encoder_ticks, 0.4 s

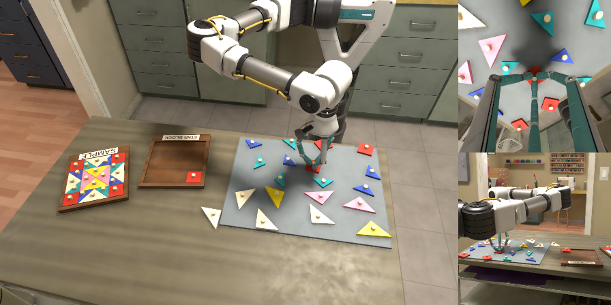R joints 103 36 -96 101 -85 87 47, 498 -71 27, 0 -1 -100, -95 -31 0, 7, tips 0 -10 198, 8 5 199, -9 5 199. Torso joints 287. Base. Camera 1143 -126 758, -65 -21 -73, -23 97 -7
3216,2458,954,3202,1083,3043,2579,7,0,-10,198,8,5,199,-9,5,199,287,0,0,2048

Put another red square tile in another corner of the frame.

3230,2461,963,3200,1098,3059,2572,0,0,-3,196,0,0,196,-1,0,195,287,0,0,2048
